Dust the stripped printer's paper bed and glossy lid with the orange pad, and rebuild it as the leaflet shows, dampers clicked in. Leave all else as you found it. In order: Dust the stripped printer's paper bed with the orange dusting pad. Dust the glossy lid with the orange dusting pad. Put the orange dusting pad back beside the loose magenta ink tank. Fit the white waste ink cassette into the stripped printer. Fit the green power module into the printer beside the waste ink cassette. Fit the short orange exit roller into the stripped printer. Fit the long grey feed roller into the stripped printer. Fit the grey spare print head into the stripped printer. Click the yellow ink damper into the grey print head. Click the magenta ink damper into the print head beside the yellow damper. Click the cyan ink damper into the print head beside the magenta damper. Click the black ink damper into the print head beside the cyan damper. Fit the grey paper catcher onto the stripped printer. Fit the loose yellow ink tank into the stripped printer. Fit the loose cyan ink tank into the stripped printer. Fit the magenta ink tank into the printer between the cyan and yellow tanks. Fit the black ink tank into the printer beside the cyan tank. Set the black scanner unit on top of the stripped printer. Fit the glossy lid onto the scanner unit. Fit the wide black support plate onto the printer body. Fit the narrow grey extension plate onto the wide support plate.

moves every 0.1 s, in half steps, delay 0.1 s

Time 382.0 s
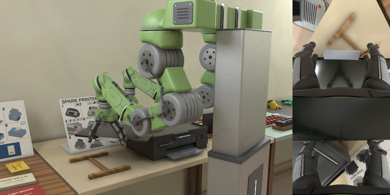C509 R476603649497599486402500517126t519427647i518575647m482574647r482426647e535561610 L463603578501599513402499518126t519574647i518426646m482425646r482573647e507565509

R492502519498460502500i500497501e487444515 L599494537504458498500m500501501r500501500e521520492
R495502514498460502500 L597494541504458498500
R495500510498462502500t503500500 L592494543504460498500
R498504504498466500500 L581496540504466498500m500502501r500502499e507502515
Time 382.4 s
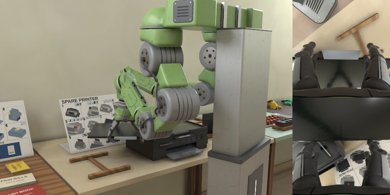C509 R475603655500599486400499493126t519427647i518575647m482574647r482426647e533553613 L480603583497599514400498493126t519574647i518426646m482425646r482573647e510568507

R498502500498472500500 L565492536504472498500e502502520
R498502496498480500500 L545492530504478498500
R501500492498486502500 L530492523502486498500m500502501r500503499
R501502488498492500500 L519494516502492500500
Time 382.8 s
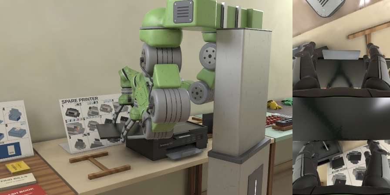C509 R474603658503599486404499473126t519426647i518575647m482574647r482426647e530550616 L493603588495599513404498473126t519574647i518426646m482425646r482573647e512568509

R503502486498496500500i500497501 L509492513504494500500m500502501
L503494510
Rt503500500
hold
